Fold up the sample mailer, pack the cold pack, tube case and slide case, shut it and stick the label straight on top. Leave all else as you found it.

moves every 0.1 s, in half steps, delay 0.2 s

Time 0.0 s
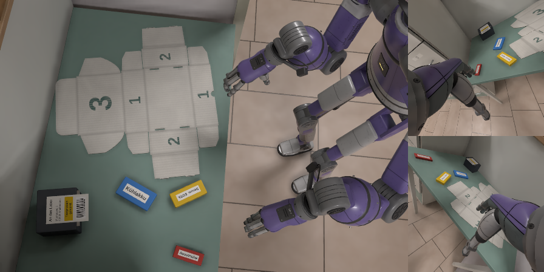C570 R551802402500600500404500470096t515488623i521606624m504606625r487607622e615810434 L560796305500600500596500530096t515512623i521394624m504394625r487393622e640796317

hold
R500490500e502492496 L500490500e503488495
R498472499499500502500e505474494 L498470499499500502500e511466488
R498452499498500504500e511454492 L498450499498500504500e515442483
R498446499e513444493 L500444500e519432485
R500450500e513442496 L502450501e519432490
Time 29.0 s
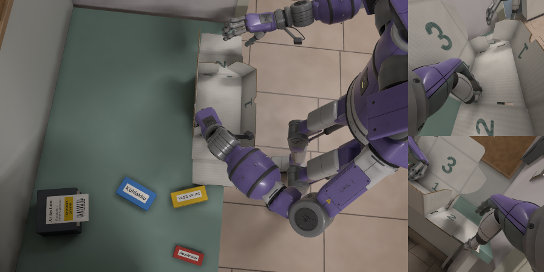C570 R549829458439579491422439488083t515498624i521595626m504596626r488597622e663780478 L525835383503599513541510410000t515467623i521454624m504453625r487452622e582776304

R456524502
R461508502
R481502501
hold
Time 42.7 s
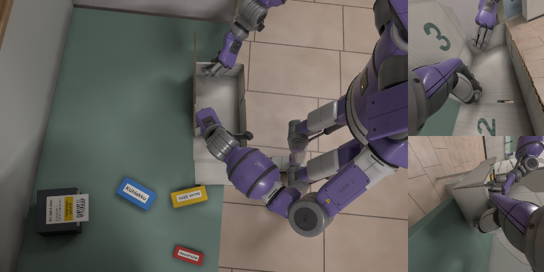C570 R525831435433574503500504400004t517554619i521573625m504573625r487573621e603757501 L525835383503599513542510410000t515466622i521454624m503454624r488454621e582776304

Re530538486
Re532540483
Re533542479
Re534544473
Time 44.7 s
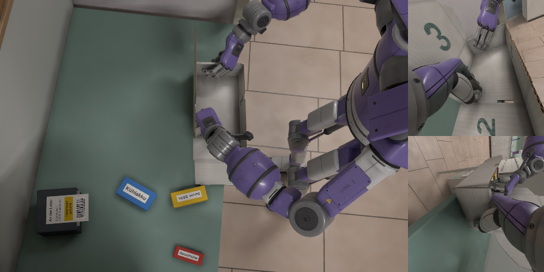C570 R525831435428569508498510400004t516555619i521574625m504574625r488573621e621779489 L525835383503599513542511410000t515466622i521454624m503454624r488453621e582776304

hold
hold
R502518510502498510500t503515491i500486497m500491497r500497500 L508530493
R502500505494500511500t501505497i500495499m500497499r500499500 L508528493
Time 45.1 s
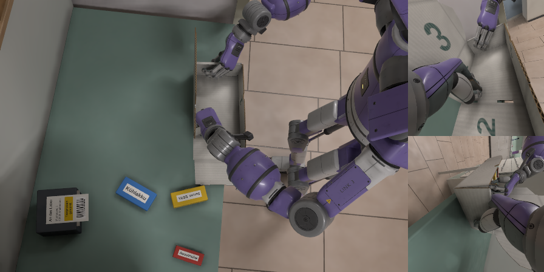C570 R525831435429570508498509400004t515555619i521574625m504574625r487573621e621779489 L525835383503599513542511410000t515466622i521454624m503454624r488453621e582776304

R502474492491508500500t500499500i500501500m500501500r500501500 L508526493
R504446475489516487500t500499500m500501500
R505434469491524473500t500499500i500502500m500502500r500501500e490520472
R506444471497528462500t499501498i500503500m500503500r500502500
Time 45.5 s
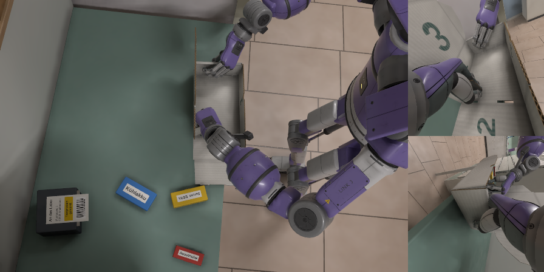C570 R526828434432573507494504400008t516552620i521574625m504575625r487575622e622779489 L525835383503599513542510410000t515466622i521454624m503454624r488453621e582777303

R505448473500530457500t499497499i500506500m500506500r500506500
R504452471501530455500t499481500i500511500m500510500r500511500
R500464457491530457500t500468500i500516501m500514500r500515500
R495482445483530459500t500465502i500515501m500517500r500516500
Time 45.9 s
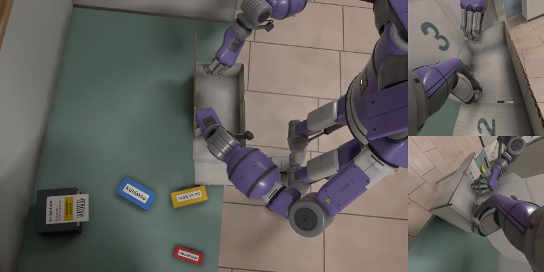C570 R528817430456588517475506403023t515542622i521579625m504579625r487578621e616783484 L525835383503599513542510410000t515466622i521454624m503454624r488453621e582776304

R492496437475530462500t501472501i500517499m500517500r500518500
R492498437475530466500t500481501i500512499m500515500r500516500
R494500456482520477500i500508498m500508499r500509500
R496508478490510488500m500502500r500502500
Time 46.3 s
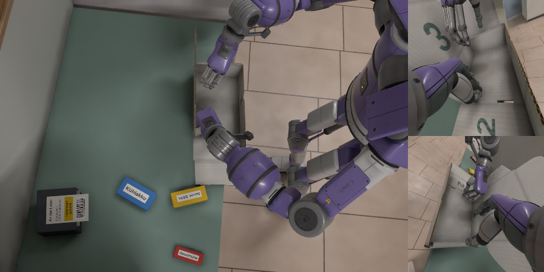C570 R529813418487599511456504410082t515504624i521600625m504600626r487600622e604785473 L525835383503599513542510410000t515466622i521454624m503454624r488453621e582776304

R497544494i500500501m500498500r500497500
R498582499i500498501m500496500r500496500
R500600500i500496502m500496500r500496500
R500598500i500495501m500496500r500496500e525520482
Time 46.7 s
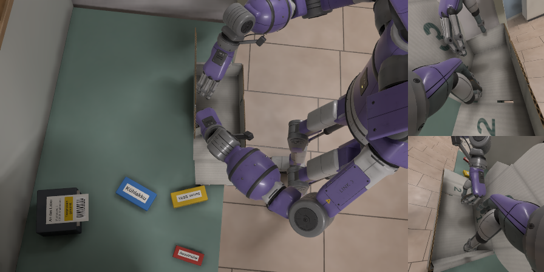C570 R528819413496600505450502413095t514495625i521606624m504604625r487603622e602787468 L525835383503599513542510410000t515466622i521454624m503454624r488453621e582776304

R500574500i500497500
R500546500i500498500m500498500
R498522499
hold
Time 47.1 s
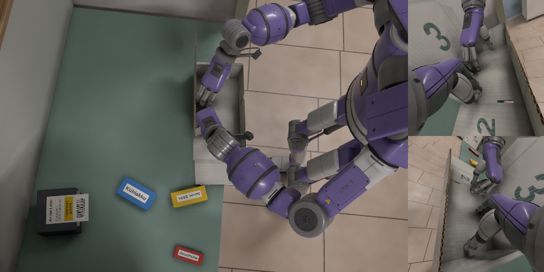C570 R528835413495600505450502413089t514495625i521599626m504599625r487599622e606791464 L525835383503599513542510410000t515466622i521454624m503454624r488453621e582777303

hold
Rt501500500
Ri500500499m500501501 L507526495496498498500t503476491i498515492m502508496r500503498
R501518503504500497500m500502501 L510524489493492505500t501491498i499505498m501503499r500501499
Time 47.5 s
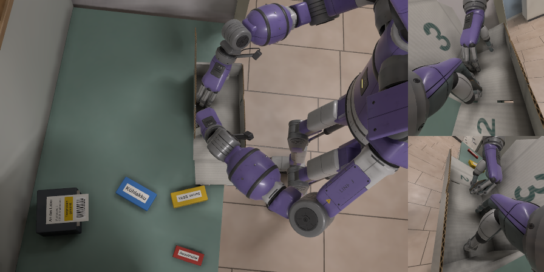C570 R528836413493600503451499413088t514495625i521598626m504598625r487599622e607791465 L525835383503599513542510410000t515466622i521454624m503454624r488453621e582776304

R501520503 L512518486490486515500t500501500i500499500m499500500r500499500
Rt501501500 L513514484487484520500t500502500i500499500m498500500
Rm499503501 L509510482486482522500t501503500i500498500m500500499r501501499
R503520504502502496500 L507506481487482525500t501504501m500500499r501501499
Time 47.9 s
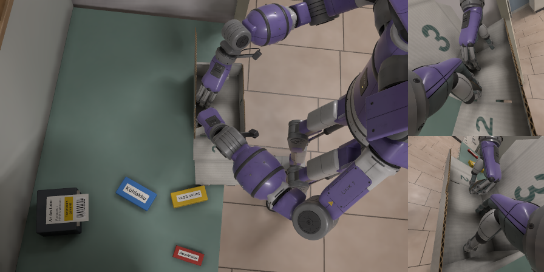C570 R528836413493600503451499413089t515494624i521598625m505597625r487599622e607791465 L526835382495600508546510412000t514466622i521452625m502451625r487449623e585777302

Rt501502500 L507494481488482523500t502507501i500492500m500496498r501498498
Ri500500501m499504502 L512452481493478514500t503514502i500483501m499485499r500488497
L518408482501474503500t504519501i500481500m500475499r501485496
L521402477504466497500t503523500i500480501m501478501r500474497
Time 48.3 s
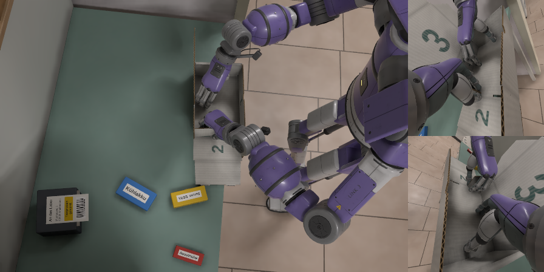C570 R528836413493600503450499413089t514494624i521598625m505597625r487599622e607791465 L527834379479598498555510417011t513473623i521448624m502447624r487440624e593781301

Rt502503501m498505501 L523426474505458494500t501519500i500480500m500481501r501485499
L523456469508450493500t499514500i500480500m502484501r500484500
L522482466508444493500t499512500i500480500m501483500r500487500
Rm498506501 L521496464508442493500t499513499i500481500m501482500r500482501
